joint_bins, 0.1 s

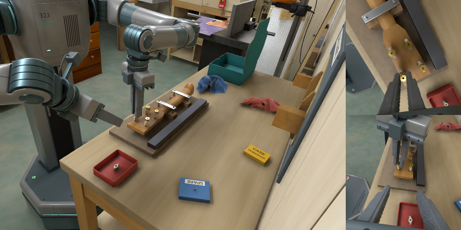R joints 81 49 -73 97 -59 72 -54, 607 -140 173, -10 71 -70, 99 13 0, 60. L joints 86 18 -81 102 -92 98 162, 562 9 104, 0 0 -100, 98 -20 0, 13. Torso joints 683. Base. Camera 1084 -478 581, -50 67 -56, 76 65 10

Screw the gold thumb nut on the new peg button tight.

128 128 128 128 128 128 128 120 128 128 128 128 128 128 86 0 128 128 128 128
